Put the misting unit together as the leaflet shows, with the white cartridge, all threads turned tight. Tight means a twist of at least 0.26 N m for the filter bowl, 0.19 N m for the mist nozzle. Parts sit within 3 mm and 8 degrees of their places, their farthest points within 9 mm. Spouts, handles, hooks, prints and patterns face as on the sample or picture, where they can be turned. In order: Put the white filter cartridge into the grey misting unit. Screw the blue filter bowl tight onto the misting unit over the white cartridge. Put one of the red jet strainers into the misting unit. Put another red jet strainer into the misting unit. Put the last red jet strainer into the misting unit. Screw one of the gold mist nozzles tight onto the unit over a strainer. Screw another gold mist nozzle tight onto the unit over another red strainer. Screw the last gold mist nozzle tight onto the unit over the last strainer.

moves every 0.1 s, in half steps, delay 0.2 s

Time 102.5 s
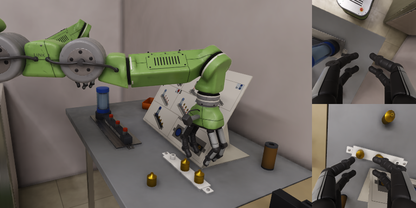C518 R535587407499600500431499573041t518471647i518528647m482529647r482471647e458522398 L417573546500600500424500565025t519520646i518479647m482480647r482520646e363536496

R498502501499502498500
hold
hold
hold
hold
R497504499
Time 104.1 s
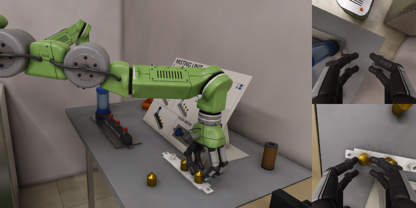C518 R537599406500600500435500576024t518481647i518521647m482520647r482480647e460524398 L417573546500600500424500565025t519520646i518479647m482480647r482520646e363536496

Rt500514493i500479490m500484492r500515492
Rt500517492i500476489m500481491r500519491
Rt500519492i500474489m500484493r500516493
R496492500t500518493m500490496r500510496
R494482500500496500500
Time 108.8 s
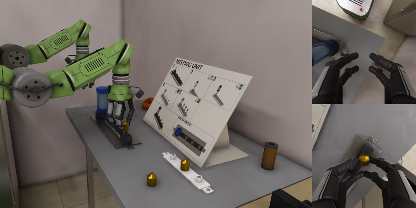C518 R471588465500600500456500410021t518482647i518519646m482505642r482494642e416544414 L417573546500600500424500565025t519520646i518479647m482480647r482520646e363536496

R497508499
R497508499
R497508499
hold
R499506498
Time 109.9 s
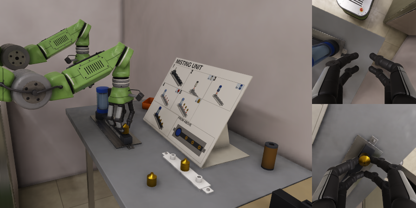C518 R471591465500600500456500410021t518483646i518520647m482505642r482494642e416545414 L417573546500600500424500565025t519520646i518479647m482480647r482520646e363536496

hold
hold
R501500502500530500500
R502500506500564500500
R507500508502592499500
R512500508502610499500
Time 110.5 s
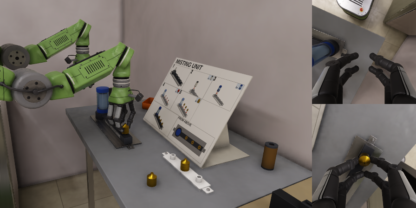C518 R471591466500600500443500418021t518483646i518520646m482505642r482494642e416545415 L417573546500600500424500565025t519520646i518479647m482480647r482520646e363536496

R513500506500618500500
R516500502500618500500
R517500500502618499500
R516500496502618499500
R514500492500618500500
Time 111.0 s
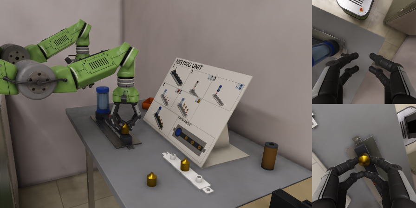C518 R475591467500600500400500505021t518483646i518519646m482505642r482494642e418539416 L417573546500600500424500565025t519520646i518479647m482480647r482520646e363536496

R513500489500620500500
R509500486502620499500
R507500484502620499500
R502500482500618500500e500490494
R499500481500618500500i499475489
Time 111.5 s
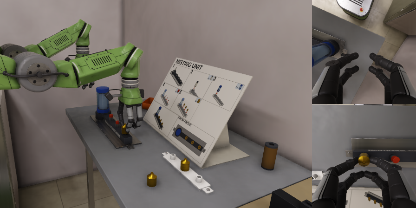C518 R479591465500600500459500591021t518482646i518519646m482505642r482494642e420534415 L417573546500600500424500565025t519520646i518479647m482480647r482520646e363536496

R495500483500618500500i499475489
R492500484500620500500i499475489e492494490
R488500485500620500500i499475489e489506489
R485500489500620500500i499476490e487508490
R484500491500618500500i498476490e488510492
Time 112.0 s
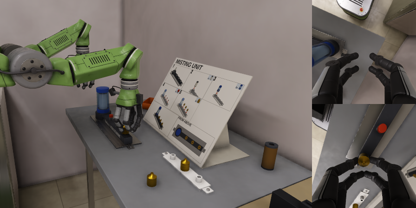C518 R478591460500600500562500579021t518482646i518519646m482505642r482494642e418531413 L417573546500600500424500565025t519520646i518479647m482480647r482520646e363536496

R481500495500618500500i498476490e488516492 Le501498502
R480500499500618500500i498476490
R482500503500620500500i498475489
R481500507500620500500i498475490
R482500509500618500500t501514495i499481493m500493497r500508497
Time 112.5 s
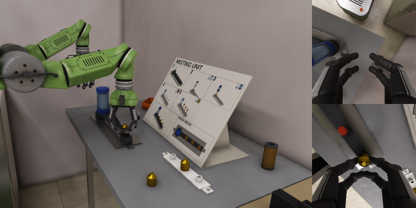C518 R474591458500600500598500482021t518482646i518519646m482505642r482494642e415533410 L417573546500600500424500565025t519520646i518479647m482480647r482520646e363536496

R485500512500618500500t500505499i500493498m500497499r500503499
R489500515500616500500t500499500i500500499m500501500r500499500
R493500514500602500500t500499500i500501500m500501500r500499500
R495500510500582500500t500498500i500501500m500502500r500498500
R496500506500548500500t500497500i500501500m500502500r500498500
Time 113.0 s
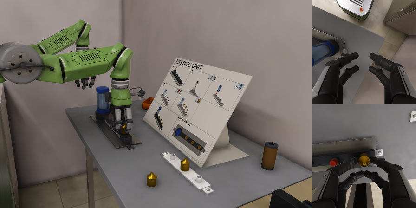C518 R471591462500600500531500405024t518481647i518521646m482507642r482493642e413527410 L417573546500600500424500565025t519520646i518479647m482480647r482520646e363536496

Rt500494500i500505500m500508501r500492501
Ri500506500m500513503r500488503
R499498498t500497500i500504500m500513503r500487503
R501498497500494500500i500501500m500510503r500490503e503508501
R505498496500468500500i500499500m500506502r500494502
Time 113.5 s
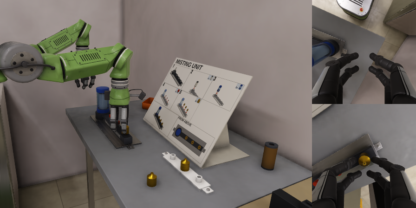C518 R470591463500600500502500400035t518475647i518526647m482516644r482484644e413527411 L417573546500600500424500565025t519520646i518479647m482480647r482520646e363536496

R510498492500438500500m500504501r500496501
R512498491500410500500
R512500491500392500500t501503500i500497500m500498500r500502500
R512500497500384500500t501505500i500495500m500495500r500504500
R512500502500382500500t500505500i500495500
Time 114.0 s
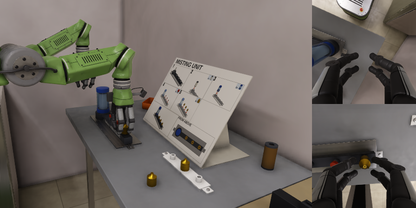C518 R472591462500600500551500414035t518475647i518526647m482524646r482475646e414529411 L417573546500600500424500565025t519520646i518479647m482480647r482520646e363536496

R509498505500380500500t500505500i500495500m500496500r500504500
R505498507502382499500t500505500i500495500m500496500r500504500
R500500504500382500500t500501500i500498500m500499500r500501500
R497500499500382500500t500505498i500492498m500492498r500508498
R499498498500382500500t500501500i500498500m500499500r500501500
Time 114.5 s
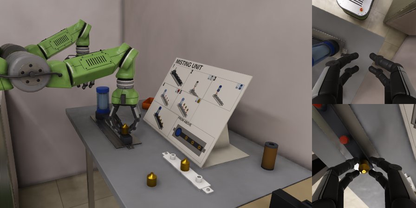C518 R475591463500600500600500505020t519483647i518519647m482518646r482481646e416533413 L417573546500600500424500565025t519520646i518479647m482480647r482520646e363536496

R499498498500382500500t500505498i500494498m500494498r500506498
R499498498500382500500t500510497i500487495m500488495r500512495
R497500497500382500500t500499501i500501501m500502501r500499501
R497500499500382500500i500505502
R499500498500382500500t500492503m500509504r500492504
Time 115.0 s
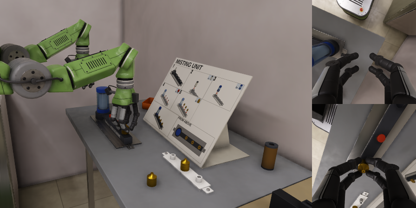C518 R475591463500600500542500591003t519490644i518509643m482509643r482490643e416537413 L417573546500600500424500565025t519520646i518479647m482480647r482520646e363536496

R499498498500382500500t500497500m500504501
R499498498500382500500t500499500r500499500
R499498498500382500500
R497500499500382500500
R497500499500382500500
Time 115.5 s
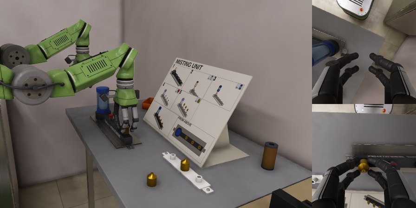C518 R475591463500600500439500579017t519483646i518516646m482517646r482483647e417542414 L417573546500600500424500565025t519520646i518479647m482480647r482520646e363536496

R499498498500382500500
R499498498500382500500
R499500498500382500500
R497500499500382500500
R499498496500382500500t500503500i500498500m500498500r500502500
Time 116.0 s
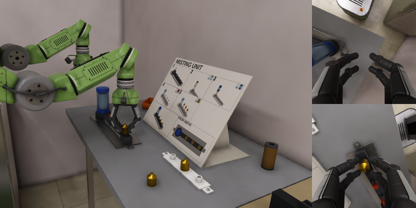C518 R475591463500600500401500483017t519483647i518516646m482517646r482484646e418546414 L417573546500600500424500565025t519520646i518479647m482480647r482520646e363536496

R499498498502382499500t500505500i500496500m500496500r500504500
R497500499502386499500t500505500i500495500m500496500r500504500
R497498499500400500500t500505500i500495500m500495500r500504500
R499498498500418500500t500505500i500495500m500495500r500505500
R499498498500452500500t500505500i500495500m500495500
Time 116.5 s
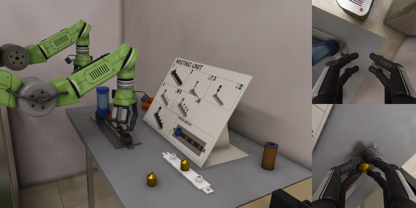C518 R475591463500600500467500406009t519488647i518513646m482514646r482487646e419550415 L417573546500600500424500565025t519520646i518479647m482480647r482520646e363536496

Rt500505500i500499500m500495500r500505500e503518503
Rt500504500i500501500m500495500r500505500
Rm500494500r500501500
R499500498500506500500t500506497i500490496m500491496r500508496
R499500498500532500500t500511495i500482493m500485493r500514493
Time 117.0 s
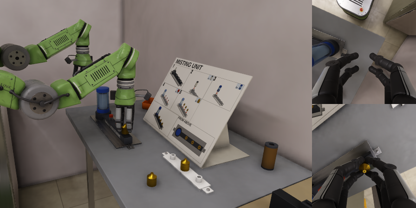C518 R475591463499600500495500400000t519494647i518511647m482508647r482492647e419552416 L417573546500600500424500565025t519520646i518479647m482480647r482520646e363536496

R499500498500562500500t500513493i500479491m500482490r500518491
R499498498500588500500e499494498
R497498499500606500500i500481491m500482491r500517492
R497498499499614498500t499514493i500479489m500480489r500519490
R497498499500616500500t499515491i500476487m500478487r500521488
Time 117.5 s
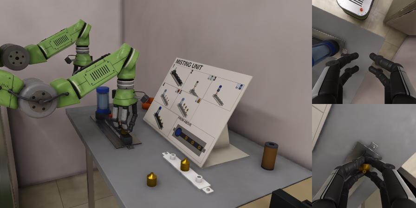C518 R475591463499600500448500415000t519496646i518507646m482506646r482495645e419551415 L417573546500600500424500565025t519520646i518479647m482480647r482520646e363536496

R497498499500616500500t499516491m500477486r500522487
R497498499500616500500i500476487m500479488r500520489
R498498501500616500500r500519489e499486498
R498498501500616500500
R498498501500616500500
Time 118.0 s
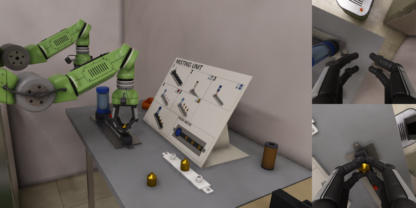C518 R475592463500600500400500505000t519496646i518507646m482504645r482498644e418547414 L417573546500600500424500565025t519520646i518479647m482480647r482520646e363536496

R498498501500616500500
R498498501500616500500
R498498501500616500500e499486498
R498498501500616500500
R498498501500616500500
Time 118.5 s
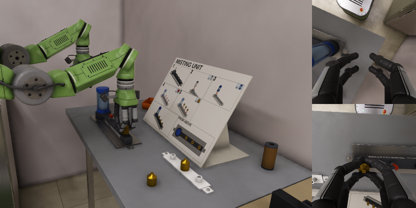C518 R475592463500600500456500590000t519496646i518507646m482504645r482498644e417542414 L417573546500600500424500565025t519520646i518479647m482480647r482520646e363536496

R498498501500616500500
R498498501499614498500
R498498501499616498500
R498498501502616499500e500486500
R498498501502616499500
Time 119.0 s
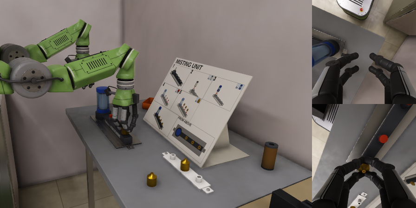C518 R475592463500600499557501582000t519496646i518507646m482504645r482497644e417537413 L417573546500600500424500565025t519520646i518479647m482480647r482520646e363536496

R498498501500616500500
R498498501500616500500
R498498501500616500500e501488502
R498498501500616500500e501498502
R498498501500616500500e501500502
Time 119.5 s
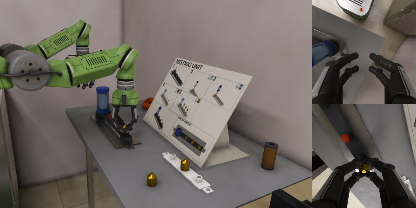C518 R475592463500600500599500490000t519496646i518507646m482504645r482498644e416532413 L417573546500600500424500565025t519520646i518479647m482480647r482520646e363536496

R498498501500616500500e501500502
R500498500500612500500
R500498500500598500500t499509494i500484491m500486492r500511494
R500498500499578498500t499497499i500498498m500501498r500497500
R500498500499546498500t499488500i500508500m500511500r500487502
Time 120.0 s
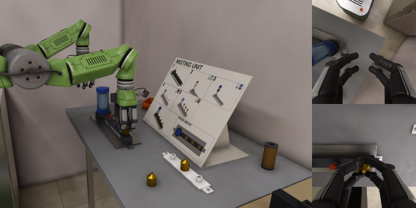C518 R475592463499600500542500409000t519496646i518507646m482504646r482498644e416531413 L417573546500600500424500565025t519520646i518479647m482480647r482520646e363536496

R498496501500518500500t500489501i500510501m500513502r500485503
Rt500490501i500511501m500514502r500484503
R499500498t500496501i500508501m500510502r500491502
R499500498500494500500i500502500m500503500r500498500
R499498496500468500500m500499500
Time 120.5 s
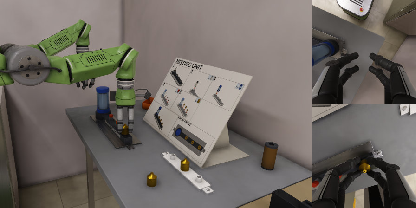C518 R475592463500600500514500401017t519484646i518516646m482517647r482483647e416529413 L417573546500600500424500565025t519520646i518479647m482480647r482520646e363536496

R499498496500438500500i500498500m500497500
R497500499502410499500
R498498501502392499500r500501500
R499500498500384500500
R499498498500384500500
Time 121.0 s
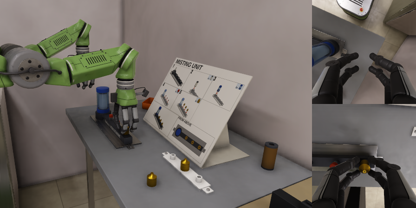C518 R475592463500600500561500421018t518483647i518517647m482517647r482483646e416531413 L417573546500600500424500565025t519520646i518479647m482480647r482520646e363536496

R499500498500384500500
R499498498500384500500
R499498498500384500500
R497500499500382500500
R497500499500382500500
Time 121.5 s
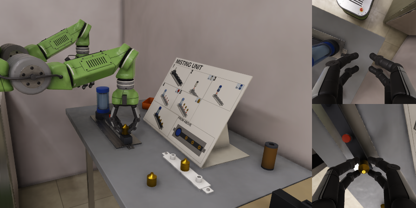C518 R475592463500600500599500515018t518483647i518516647m482517647r482483646e416535413 L417573546500600500424500565025t519520646i518479647m482480647r482520646e363536496

R499498498500384500500
R499498498500384500500
R499500496500384500500
R499500498500384500500
R499498498500384500500
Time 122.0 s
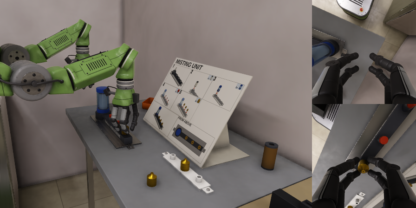C518 R475592463500600500534500594017t518483647i518516647m482517647r482483646e417539413 L417573546500600500424500565025t519520646i518479647m482480647r482520646e363536496

R497498499500382500500
R497500499500384500500
R499500498500384500500
R499498498500384500500
R499498496500384500500
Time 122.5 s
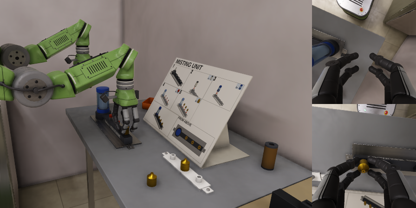C518 R475592463500600500433500575017t518483647i518516647m482517647r482483646e417543414 L417573546500600500424500565025t519520646i518479647m482480647r482520646e363536496

R497498499500384500500
R499498498500384500500
R497500499500384500500
R499500498500384500500
R499498498500384500500t500504500i500497500m500497500r500502500
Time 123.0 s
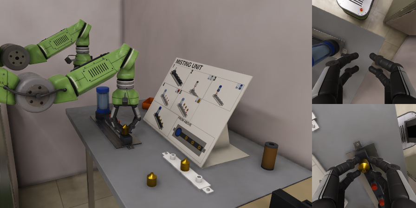C518 R475592463500600500403500477017t518483647i518516647m482517647r482483646e418547414 L417573546500600500424500565025t519520646i518479647m482480647r482520646e363536496

R499498498502382499500t500506500i500495500m500494500r500505500
R497498499502386499500t500506500i500495500
R497500499500400500500t500506500i500495500m500494500r500505500
R499498498500420500500t500506500i500495500m500494500r500505500
R499498498500454500500t500506500i500495500m500494500r500505500
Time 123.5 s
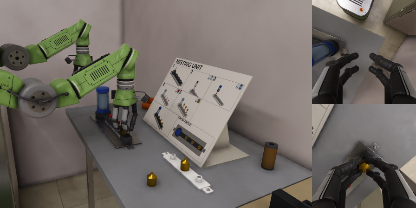C518 R475592463500600500472500404008t518489647i518512647m482512647r482487647e419551415 L417573546500600500424500565025t519520646i518479647m482480647r482520646e363536496

Ri500499500m500500499r500505500
Rm500501499r500505500
Rt500505498i500492497m500492497r500505498
R499500498500506500500t500511494i500483492m500482492r500514492
R499500496500530500500t500516491i500475487m500474487r500521487
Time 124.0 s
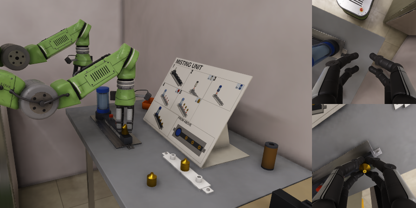C518 R475592463499600500500500400000t519494647i518511647m482509647r482493647e419552416 L417573546500600500424500565025t519520646i518479647m482480647r482520646e363536496

R499498498500562500500t500517491i500474486m500474486r500522487e499498498
R499498498500590500500
R497498499500608500500t499516491
R497498499500616500500
R497498499500616500500i500476487
